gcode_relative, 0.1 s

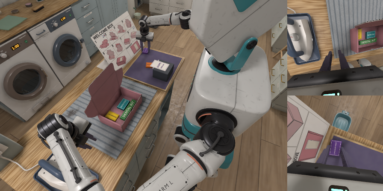R 568 -526 22, 2 -14 -99, -99 -13 0, 44. L 479 327 142, -1 -21 -98, -7 -98 21, 26. Base. Camera 159 460 791, 25 -56 -79, -92 -38 -2

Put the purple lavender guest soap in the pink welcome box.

T1 G91 G1 X0.8 Y0.6 Z19.9 A0.0 B0.0 C0.0 S26.1
